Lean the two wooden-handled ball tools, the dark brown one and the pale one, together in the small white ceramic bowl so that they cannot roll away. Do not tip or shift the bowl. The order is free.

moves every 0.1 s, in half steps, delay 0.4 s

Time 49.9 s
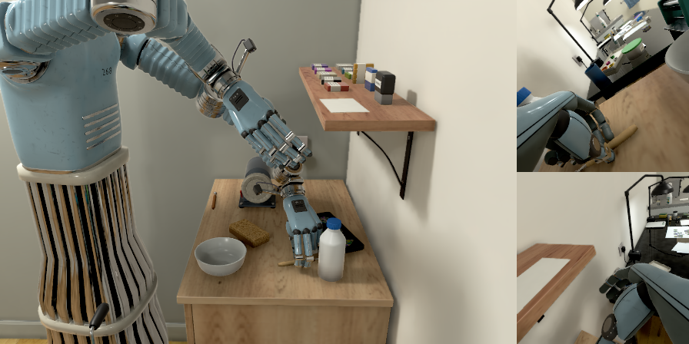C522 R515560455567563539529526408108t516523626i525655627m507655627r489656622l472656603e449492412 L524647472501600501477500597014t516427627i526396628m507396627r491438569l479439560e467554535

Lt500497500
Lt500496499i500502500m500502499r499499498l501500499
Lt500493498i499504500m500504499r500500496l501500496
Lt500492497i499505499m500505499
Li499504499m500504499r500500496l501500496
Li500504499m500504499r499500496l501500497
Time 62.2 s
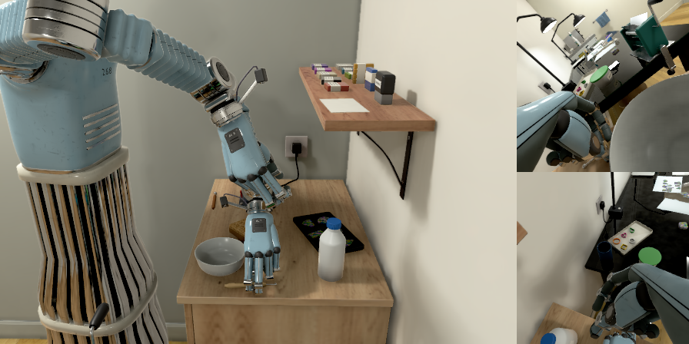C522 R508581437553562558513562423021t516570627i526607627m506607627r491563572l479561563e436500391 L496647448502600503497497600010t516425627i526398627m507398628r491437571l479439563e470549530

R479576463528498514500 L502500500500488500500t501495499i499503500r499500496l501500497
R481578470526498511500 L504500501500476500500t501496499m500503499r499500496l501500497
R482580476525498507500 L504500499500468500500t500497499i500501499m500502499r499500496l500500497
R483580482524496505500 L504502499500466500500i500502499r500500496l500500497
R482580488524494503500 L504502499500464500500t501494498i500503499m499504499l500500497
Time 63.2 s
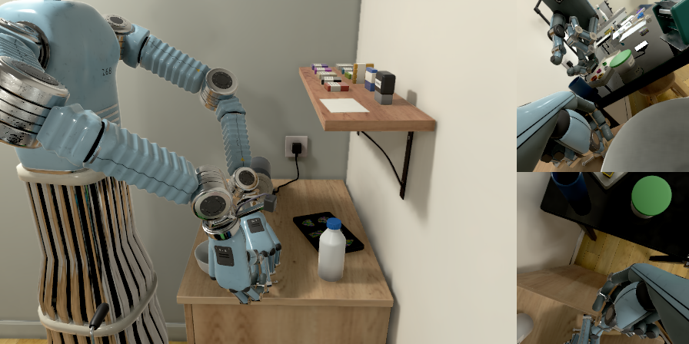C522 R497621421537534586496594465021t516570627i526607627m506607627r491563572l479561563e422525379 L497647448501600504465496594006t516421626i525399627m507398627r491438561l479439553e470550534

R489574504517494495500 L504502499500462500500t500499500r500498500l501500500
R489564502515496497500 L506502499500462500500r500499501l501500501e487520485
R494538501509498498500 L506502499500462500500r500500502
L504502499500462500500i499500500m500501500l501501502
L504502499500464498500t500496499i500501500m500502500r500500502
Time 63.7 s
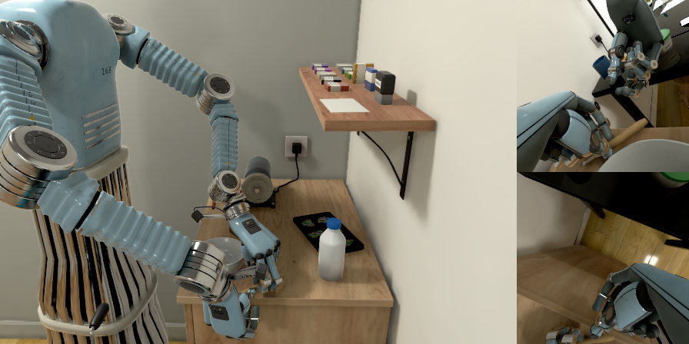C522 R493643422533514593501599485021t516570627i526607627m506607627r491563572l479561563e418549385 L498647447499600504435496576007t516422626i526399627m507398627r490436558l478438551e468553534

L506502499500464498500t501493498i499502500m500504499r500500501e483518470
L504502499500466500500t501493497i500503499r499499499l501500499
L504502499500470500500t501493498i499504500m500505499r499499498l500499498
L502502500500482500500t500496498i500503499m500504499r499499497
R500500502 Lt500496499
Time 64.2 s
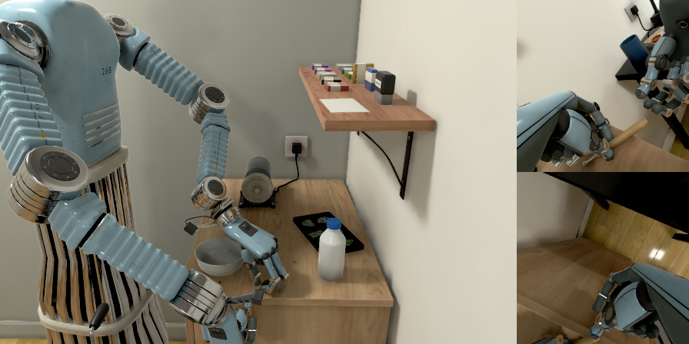C522 R492649422532509595502599490021t516570627i526607627m506607627r491563572l479561563e418559392 L500647447498600503412497548007t516422626i525399627m507398627r491436561l479438554e463559529

L500502500l501500499
Li500502500
R500500502 Li500501500m499503499
R500500512502504500500 Lt501497499m499502500r500500501
R501500527502508498500 Lt501498499r500500502l501501501
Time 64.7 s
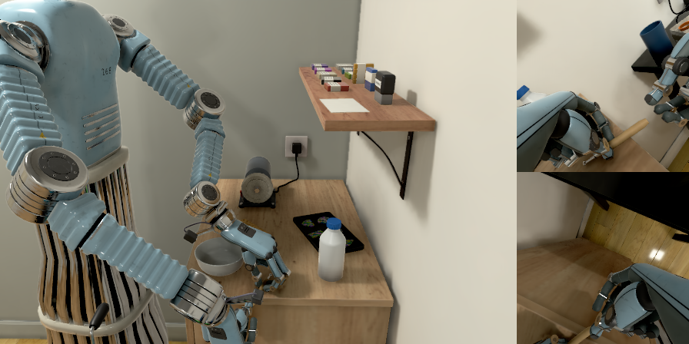C522 R492649422532509594502599490021t516570627i526607627m506607627r491563572l479561563e418559392 L500647447497600503405497531006t516421626i525400627m507399627r490436558l478437552e461562524

R502498531502510498500 Li499500500r500501504l501501503
R502498529502508500500 Lt500499499r500501505l501501504
R505500525500504500500 Lt500499500m500501500r500500505l501501504
R508500524500502500500 Lt500498500i500501500m500502500r500500504l501500503
R508498522 Lt500497499m500503499r500500502
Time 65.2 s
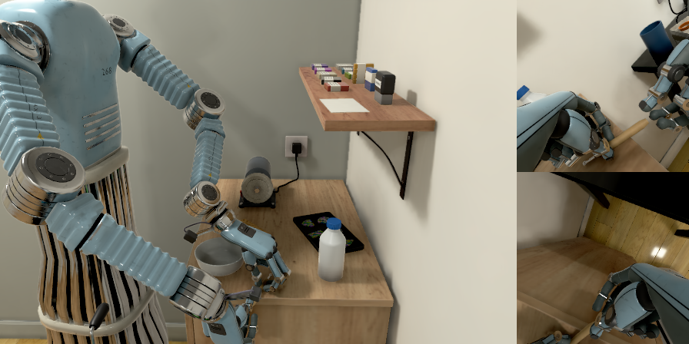C522 R492649426535507593503600491021t516570627i526607627m506607627r491563572l479561563e417559391 L500647447497600503405497531007t516422626i526400627m506398627r490436559l478438552e461562524

R507500518 Lt500495498i500502500m500504499r500500499l501500499
R504500511 Lt500494498i500503500r500500497l501500497
Lr500500496
R500500502 Lt501492498i500504499m500506499r500500497l501499497
Rt500504500i500495500m500495500 Lt501493498m500505499r499499497l500499497
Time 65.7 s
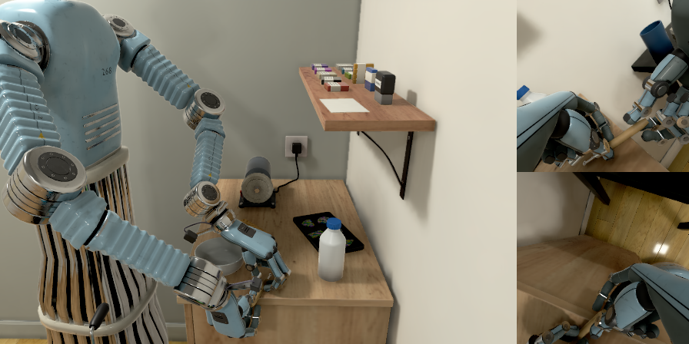C522 R494649432538507592502600492021t516570627i526607627m506607627r491563572l479561563e417559391 L500647447497600503405497531007t516422627i525399627m506398627r490437565l479439557e460562524

Rt500512498 Lt501495498i500502499m500504499r499499497l500499497
Ri500495500m500495500 Lt501497498m500503499
Rt500507499i500495500m500495500 Lt500498499i499501500m500502499r500499499
Rt500495501i500495500m500495500 Li499500500r500500501l501501501
Rt500491502i500499500m500495500 Lt500496499i499501500m500503499r500500503l502501502
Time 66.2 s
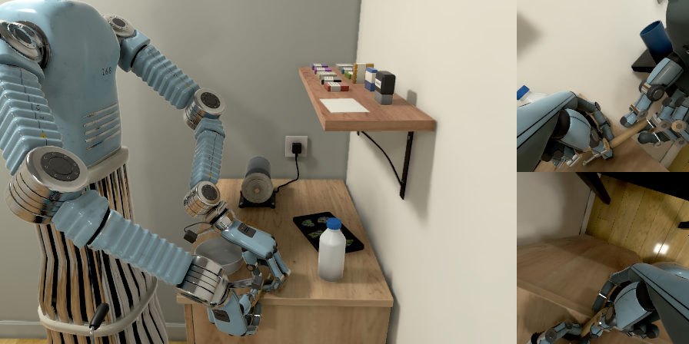C522 R495649433538507592502600491017t516571627i526605627m506605627r491563572l479561563e418559392 L500647447497600503405497532005t516421627i526400627m507399627r490436560l478438553e460562524

Rt500503499i499499500m500501500 Li500501500r500500502l501500501
Rt500508498i499499499m500501499r500500497l501500497 Lt501494498i500503499m499504499
Rm500501499r500499496l501500496 Lr500499498
Lt501496499i500502500m500503500l500500498
Rt501503499r500500496l501500496 Lt501498499i500501500m500502500l501500499
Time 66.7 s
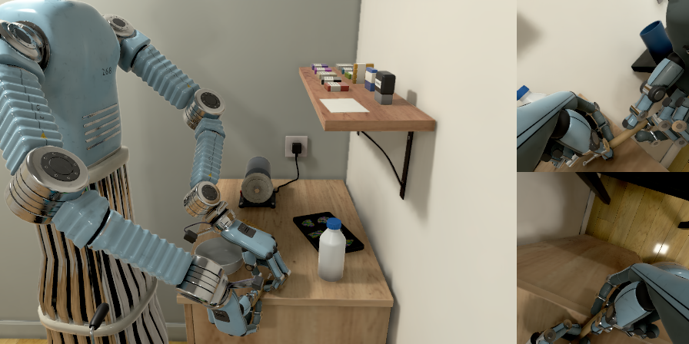C522 R495649433538507592502600491009t516573628i526600628m506598627r491563572l479561563e418559392 L500647447497600503405497532006t516422626i525399627m507399627r490436561l479439553e460562524

Rr500500496 Lr500500501l501500501
Rl501500497 Lt500498500i499500500r500501503l501501503
Rr499501497l500501498 Lm500501500r500501504l501501504
Lt500498500r500501505
Lt501496499i500501500m500502500l501500503
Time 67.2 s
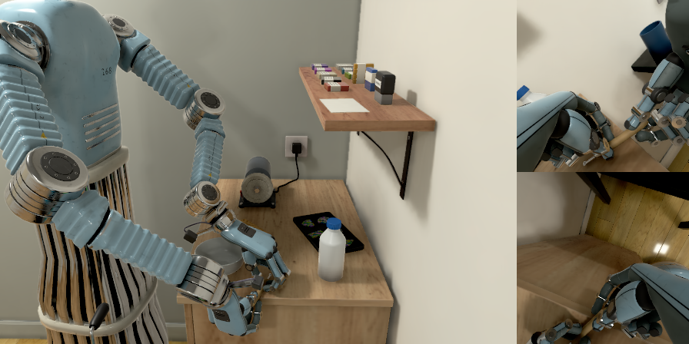C522 R495649433538507592502600492004t516580626i525600627m506600627r491562566l479561558e418559392 L500647447497600503405497532006t516422626i526400627m507399627r491436559l479438552e460562524

Lr499500500l501500500
hold
Lt500499500m500501500r500500499l500500499
Lt500501500i500499500m500499500
Lt500504500i500497500m500497500
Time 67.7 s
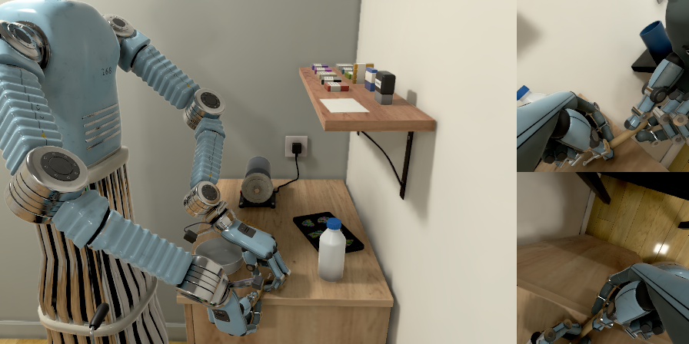C522 R495649433538507592502600492004t516580626i525600627m506600627r490563563l479562555e418559392 L500647447497600503405497532007t516422627i525399627m507398627r491437565l479439557e461562524

Lt500505500i500494500m500495500
Lt500510502i500491500m500492500r500500503l501500502
Lt500506502i500490500m500496500r500501504l501501504
Lt500503501i500492500r500501504
L500498500r499500503l501500503
L500484500t500499500i501503501r500500503l501500502
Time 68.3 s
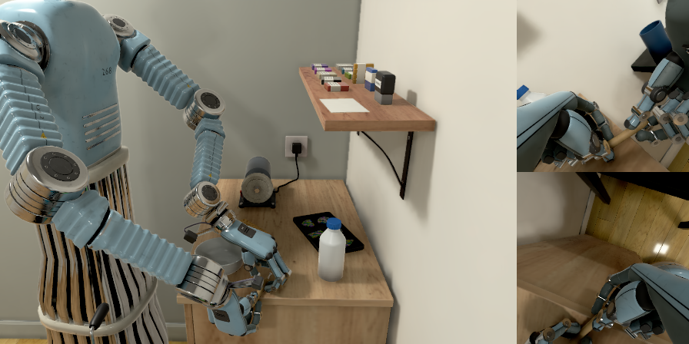C522 R495649433538507592502600491004t516580626i525600627m506600627r490563563l479562555e418559392 L500647447497600503405496532013t516425627i525397627m507395628r491437564l479439556e460562524

Rt500502499r500501499l501500499 L500464500i501505501l501499502
L501450504r500499502e524472515
L501446515i500502500e526466523
L503446537e528466546
R500498500r499501499 L506450564e527466569
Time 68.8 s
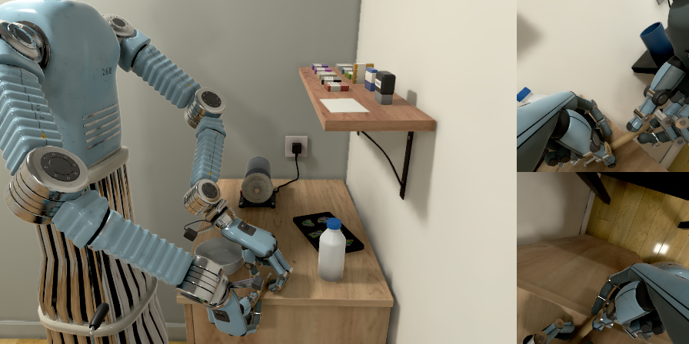C522 R495649433538507592502600492004t516580626i525600627m506600627r490563563l479562555e418559392 L501645447497600503405497532024t516431629i526389627m507391628r491438570l479440561e461561525

R501490504493500503500t500503500 L506456585e524466586
R503480507487500506500m500499500l501500499 L506462595e516464593
R504474509482500507500i500497499r500501499 L503470600500502500500e505464597
R504470511478500508500r500501498 L498476604500504498500e495468599
R504468511478500510500m500498500l501500499e550426496 L492488604500504498500e487472599
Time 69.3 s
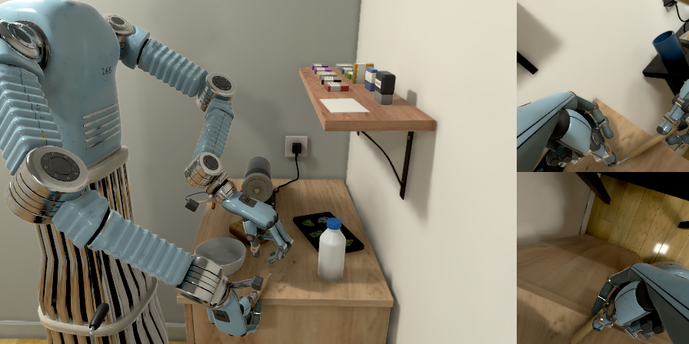C522 R495649433538507592502600492004t516580626i525600627m506600627r491563562l479562555e418559392 L501632455498600502405497532022t516430629i526392628m507391628r491437571l479439562e468553535

R504468511480500510500 L488496602498504498500e478476593
R504472511480500508500 L488500583498504498500e477478577
R502476509482500507500 L488500561500504498500
R501486504491500504500 L493500533
hold
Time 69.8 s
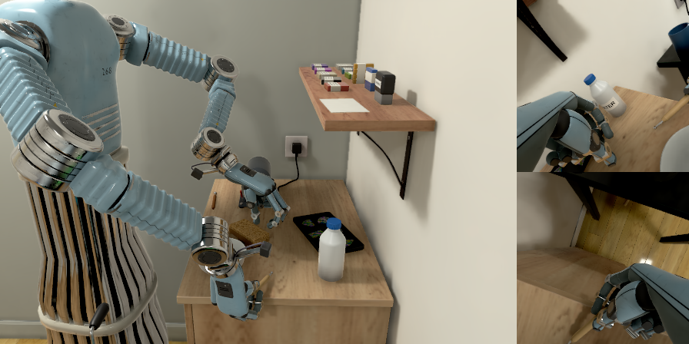C522 R496642436537527589495596473003t516580626i526599627m506600627r491564561l479562553e426544389 L501624484499600502406499534022t516430629i526392628m507391628r491437571l479439562e468544562

R500500500
hold
hold
hold
R500500500
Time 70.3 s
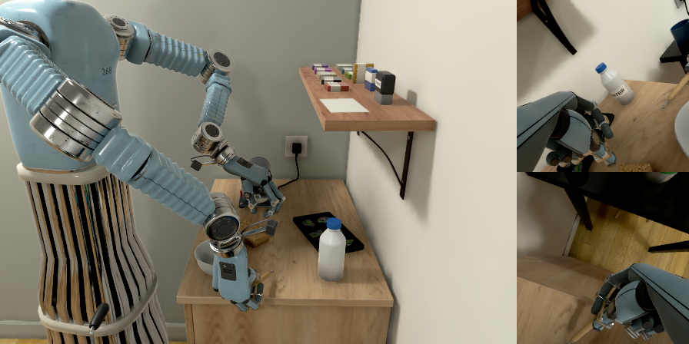C522 R496639437536537586491593463003t516580626i526599627m506600627r491564560l479562553e434534391 L499624496501600501407500536022t516430629i526392628m507391628r491437571l479439562e464541575

hold
L500500500
hold
hold
hold
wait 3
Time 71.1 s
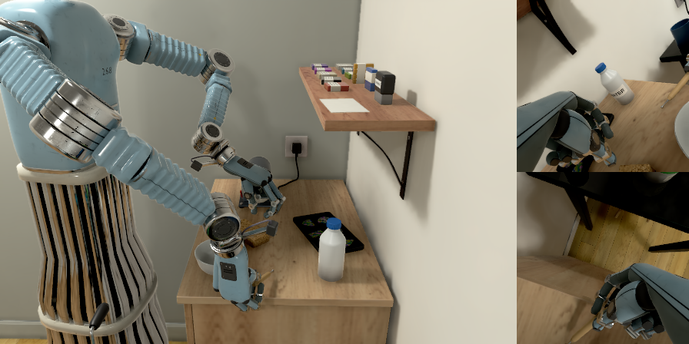C522 R496639437536537586491593464003t516580626i526599627m506600627r491564560l479562553e434534391 L499624495501600502407500536022t516430629i526392628m507391628r491437571l479439562e464541575

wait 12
Rt502503499i499498500m500498499l500500499
hold
hold
hold
hold
hold
hold
hold
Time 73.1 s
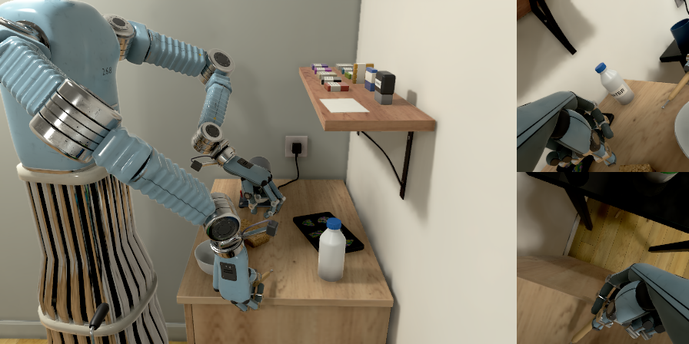C522 R496639437536537586491593464003t517580626i526600627m506599627r491564560l478562553e434534391 L499624496501600502407500536022t516430629i526392628m507391628r491437571l479439562e464541575

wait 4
Rt499503499
hold
hold
hold
Rt500502500m500499500
Rr500500501l501499501
Rm500499499r500500502l501499502
hold
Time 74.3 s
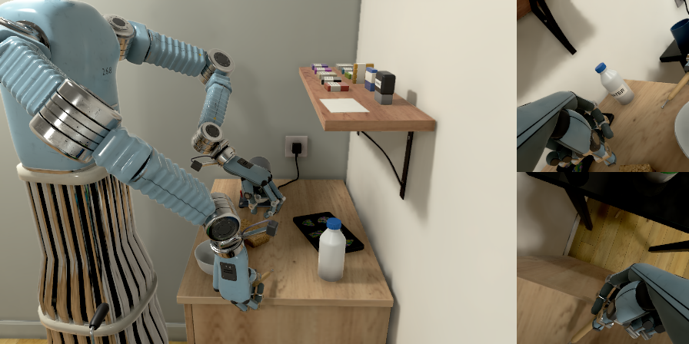C522 R496639437536537586491593464003t516580626i526600627m506599627r491564560l478562553e434534391 L499624496501600502407500536022t516430629i526392628m507391628r491437571l479439562e464541575

hold
hold
hold
hold
hold
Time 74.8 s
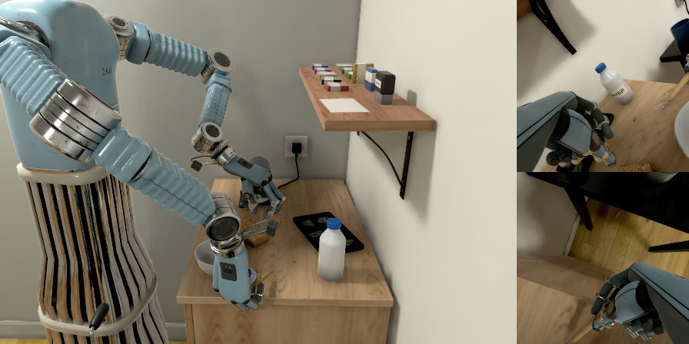C522 R496639437536537586491593464003t516580626i526600627m506600627r491564562l479561555e434534391 L499624495501600502407500536022t516430629i526392628m507391628r491437571l479439562e464541575

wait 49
R493476503495502503500
R486452507493506507500
R484436511491508506500
R479432512490508508500m500499500l501500500
R475430511490508510500t500503499l501500499
R469432512488510510500i499497499r499500499
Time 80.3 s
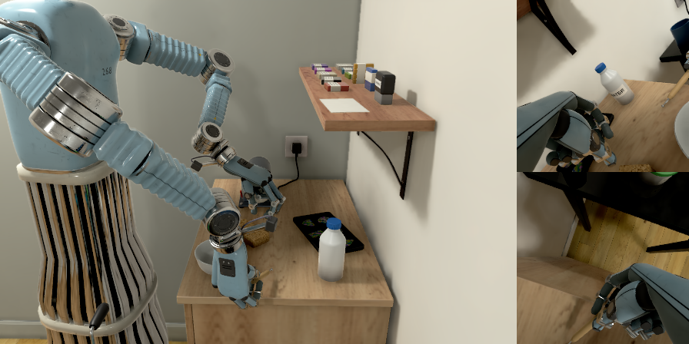C522 R496635437536539584489592462003t516580626i526600627m506600627r491564562l479561555e434531391 L499624495501600502407500536022t516430629i526392628m507391628r491437571l479439562e464541575

R456440518488510510500r499500498l500500498
R443452519490510510500t501503499e499444504
R433468519490508510500
R427482520490506508500
R427498520493506507500
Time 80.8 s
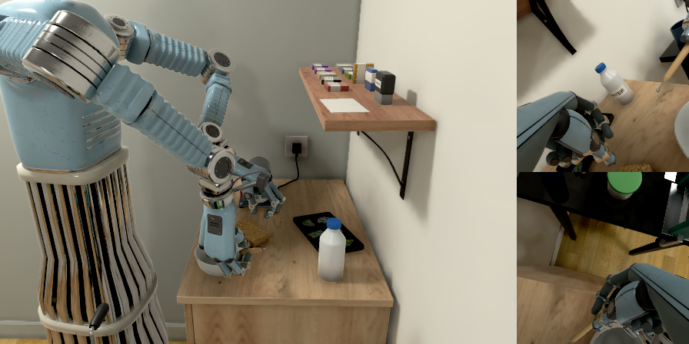C522 R489618440540551576478586454003t516580626i525599627m506600627r490564562l479562554e437512390 L499624495501600502407500536022t516430629i526392628m507391628r491437571l479439562e464541575

R431512519495506507500
R447526518495504505500
R464538517497502504500
R483544513499502504500
R498546510e517534516
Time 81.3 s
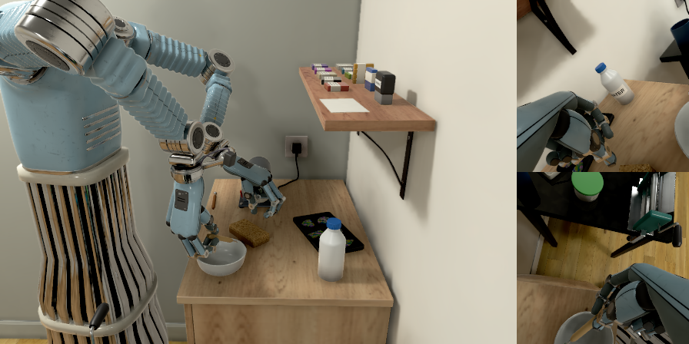C522 R470613445542560568469580449003t516580626i525599627m506600627r490564560l478562553e436503390 L499624496501600502407500536022t516430629i526392628m507391628r491437571l479439562e464541575

R503540507e517526518
R503534505e511528514
R501526504498500500500
R501520504
R501518504
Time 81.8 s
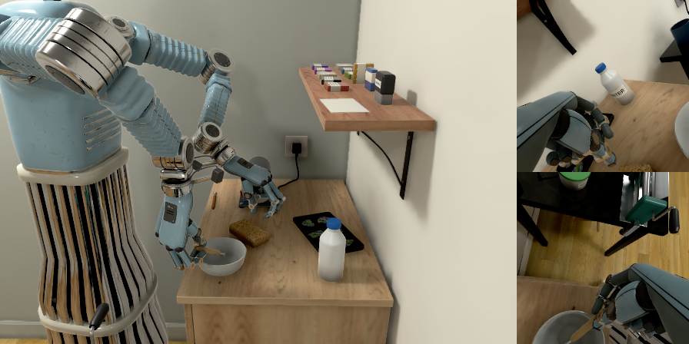C522 R464624448542563566465578448003t516580626i525599627m506600627r490564560l478562553e440511393 L499624495501600502407500536022t516430629i526392628m507391628r491437571l479439562e464541575

R503516505
R502510502
hold
hold
hold
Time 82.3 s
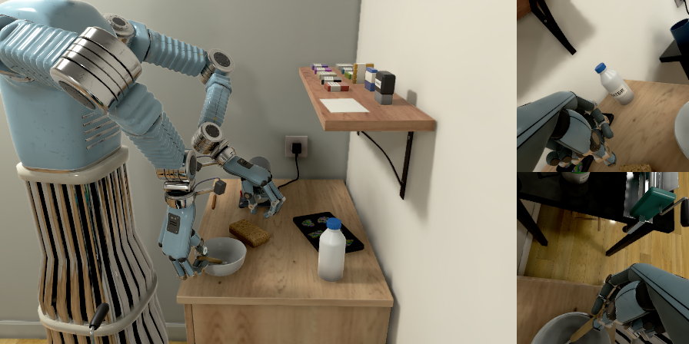C522 R465631450542563565465578447003t516580626i525599627m506600627r490564560l478562553e442517396 L499624495501600502407500536022t516430629i526392628m507391628r491437571l479439562e464541575

hold
hold
hold
hold
hold
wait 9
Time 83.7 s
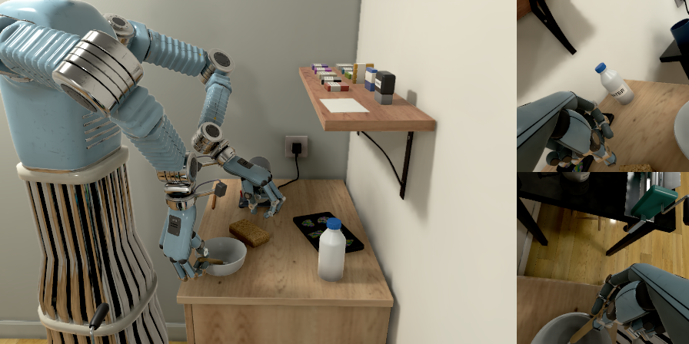C522 R465632450542563565465578447003t516580626i525599627m506600627r490564560l478562553e442518396 L499624495501600502407500536022t516430629i526392628m507391628r491437571l479439562e464541575

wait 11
Rt500502500i500498500
R500502500t500501500i500499500
Rt500499500i500501500m500501500
Rt500497500i500504500m500504500
Rt500493501i500506500m500506500
Rt500491502i500510500m500510500r500498504l501499503
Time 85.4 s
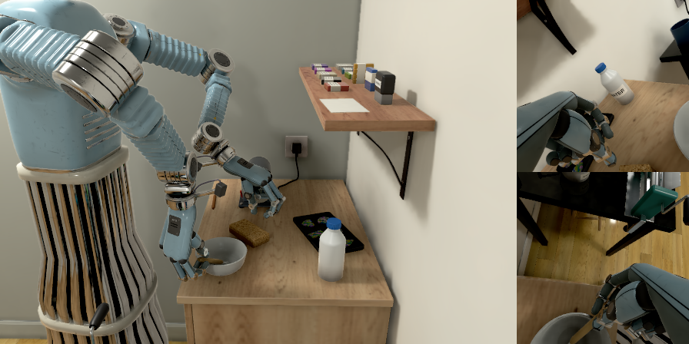C522 R465632450542563565465578447003t516580626i525599627m506600627r490564560l478562553e442518396 L499624495501600502407500536022t516430629i526392628m507391628r491437571l479439562e464541575

Rt500492500i500506500m500506500r501497505l501498505
Rr500500508l501499508
Rt500496499r500501506
Rt500496500l501501503
Rt500497499r500500503l501501502
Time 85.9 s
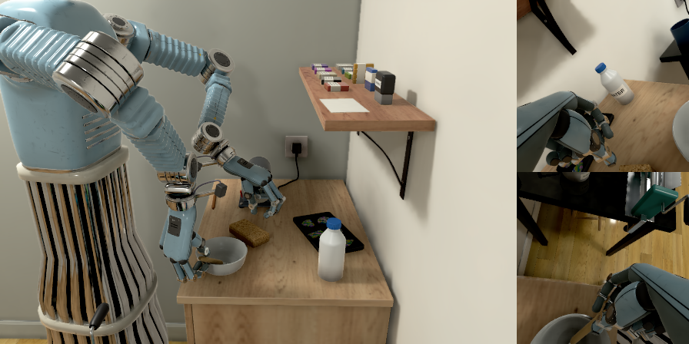C522 R465632450542563565465578447016t516573627i526606627m506606627r490563561l478561554e442519396 L499624495501600502407500536022t516430629i526392628m507391628r491437571l479439562e464541575

Rt501503498r500500502
hold
Rr500501501
hold
hold
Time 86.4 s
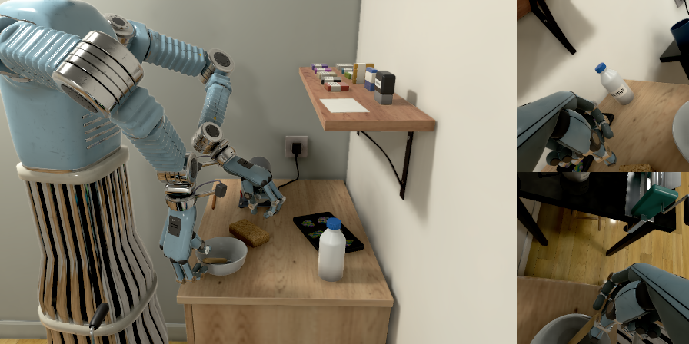C522 R465632450542563565465578447027t516565627i526609627m506609627r491563570l479560561e442519396 L499624495501600502407500536022t516430629i526392628m507391628r491437571l479439562e464541575

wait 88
R492490488
R484480477
R482476468
R485476460502502498500
R497478444505504497500e461470462
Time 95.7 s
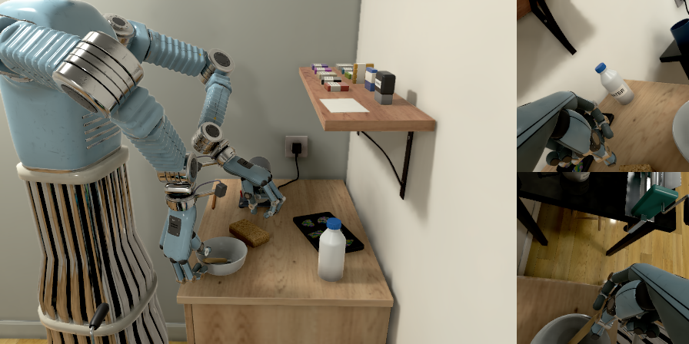C522 R465632449542563566465578447024t516568626i526609627m506609627r491563571l479561563e442519396 L499624495501600502407500536022t516430629i526392628m507391628r491437571l479439562e464541575

R506482428507504495500t500494500i500507500m500507500e455466459
R515484415507506493500t500482501i500519500m500518500e440476454
R519486406507508493500t500476501i500528499m500529500e432482452
R519488402509510494500t500470501i500530499m500531499
R522486407510510492500t500470500i500525500m500528500
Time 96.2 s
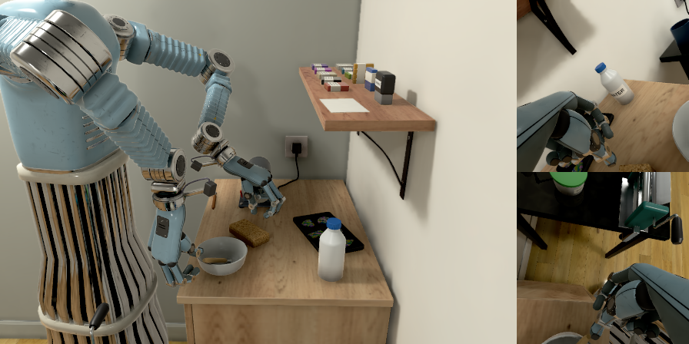C522 R463626438544561566466579450024t516568626i526609627m506610627r491563571l479561563e434512388 L499624496501600502407500536022t516430629i526392628m507391628r491437571l479439562e464541575

R519488422505506493500t500478499m500518500
R514492442503504494500t500486498i500510500
R506496469
hold
R502498500500500500500
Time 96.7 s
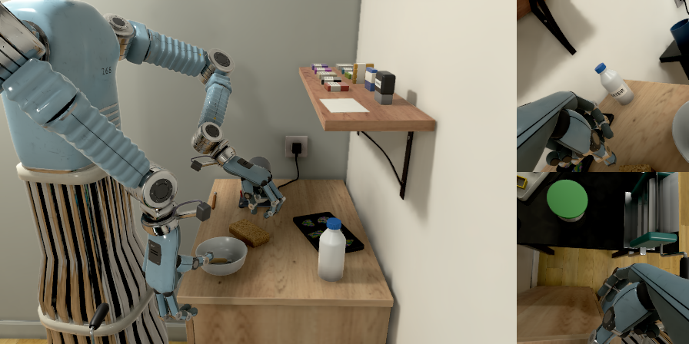C522 R468621412553552567467585460100t516532629i526649628m507650627r491563571l479561563e418506377 L499624495501600502407500536022t516430629i526392628m507391628r491437571l479439562e464541575

hold
hold
hold
hold
hold
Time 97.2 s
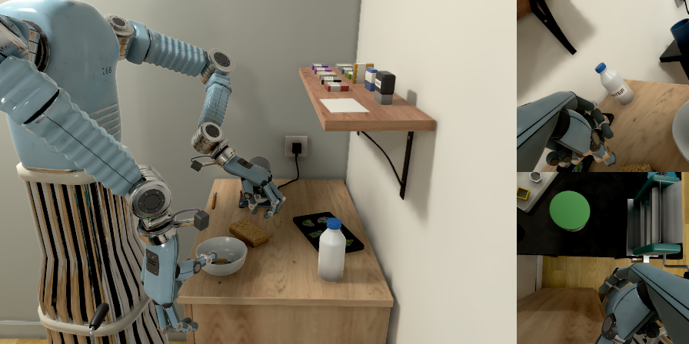C522 R470621407555550567469587461108t516523627i526656627m507655628r491563571l479561563e414506375 L499624495501600502407500536022t516430629i526392628m507391628r491437571l479439562e464541575

R498494502 L500494500e487510512
R498482502e485498493 L500482500e469522522
R500468500e476494489 L500468502e459520524
R498458500e474484489 L498458502e457510522
R498450500e473476491 L498450500e458504518
R500452500e479472492 L500450500e465496513
R500456500e485474495 L500456500e472490509
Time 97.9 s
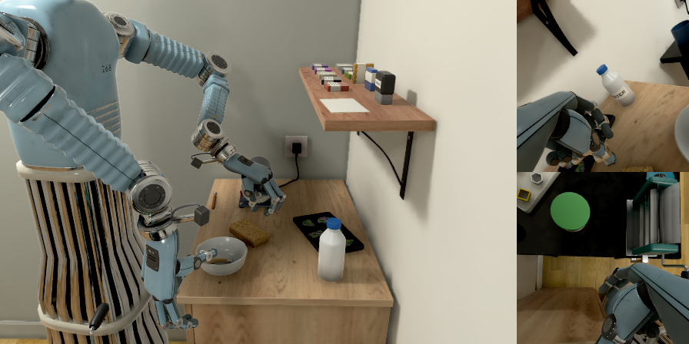C522 R470618407555550567468586461108t516523627i526656627m507655628r491563571l479561563e412505374 L499621495500600502407500536022t516430629i526392628m507391628r491437571l479439562e461543577

R500460500e489474496 L500462500e475488505
R500462502e491474496 L500462500e475488503
R500462502e491474496 L500460500e475488501
R498462500e490474498 L500462500e475486501
R500460500e490472498 L500462500e474486499
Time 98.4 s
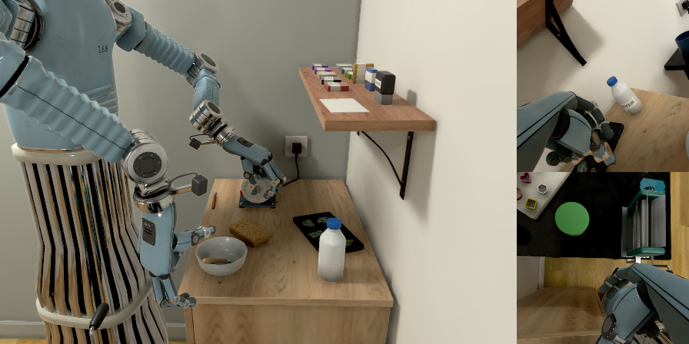C522 R470605407555550567468586461108t516523627i526656627m507655628r491563571l479561563e406499372 L499609495500600502407500536022t516430629i526392628m507391628r491437571l479439562e451543581

R500458500e490472498 L498460500e472486499
R500458500e486474497 L498458502e468490498
R500462500e486480497 L500462502e464496495
R498472502e490486498 L500472500e461500490
R500486502e490500498 L500486500e462510488
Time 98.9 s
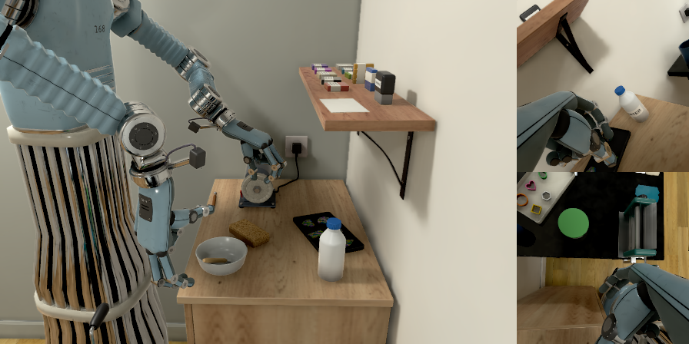C522 R470594407555550567468586461108t516523627i526656627m507655628r491563571l479561563e403491371 L499598495501600502407500536022t516430629i526392628m507391628r491437571l479439562e445539581

Re492508498 Le475514493
hold
hold
hold
hold
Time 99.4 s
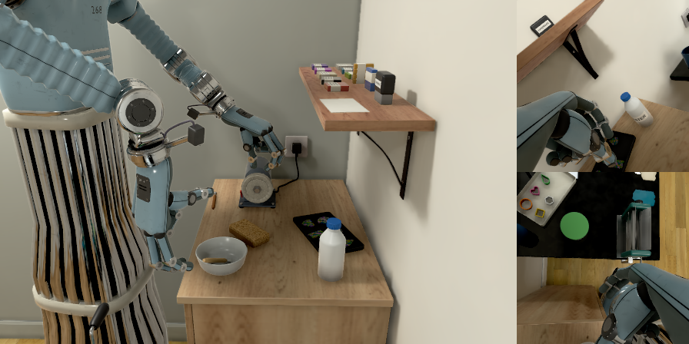C522 R470587407555550567468586461108t516523627i526656627m507655628r491563571l479561563e400487370 L499590496501600502407500536022t516430629i526392628m507391628r491437571l479439562e435538579

hold
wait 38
L497504504
L483518513498498502500
L466534526495496503500
L450548539491496502500
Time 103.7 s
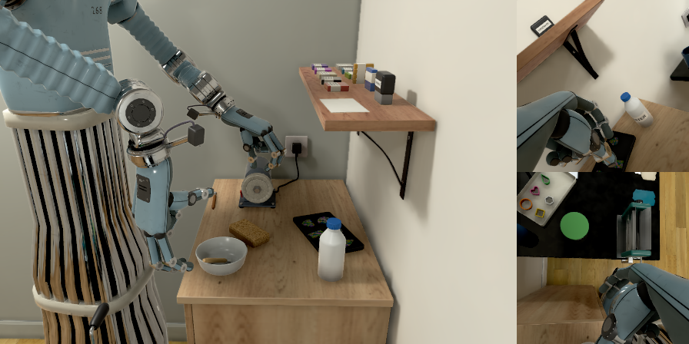C522 R470587407555550567468587461108t516523627i526656627m507655628r491563571l479561563e400488370 L499590495501600502407500536022t516430629i526392628m507391628r491437571l479439562e434539579

L440560547489494502500
L435566552491492502500
L435568552491492504500
L435568550489494504500
L435568552489492504500e421500519
